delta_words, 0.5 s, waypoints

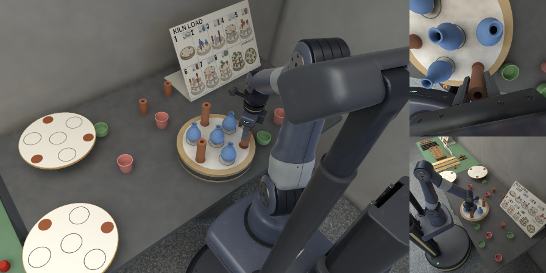R 206 860 770, 0 100 0, 41 0 91, 30. Base. Camera 974, 5 75 65, 100 -7 0

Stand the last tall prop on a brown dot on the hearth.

R down 13 open 18 B500500500
